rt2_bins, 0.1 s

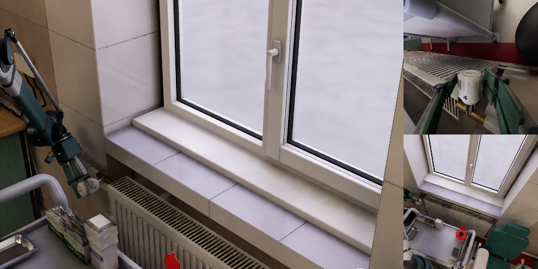R 775 490 808, 7 -54 -84, 0 84 -55, 77. Camera -235 -1253 2148, 60 64 -49, 73 -69 -1

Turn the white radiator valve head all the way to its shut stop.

0 128 128 128 124 128 128 136
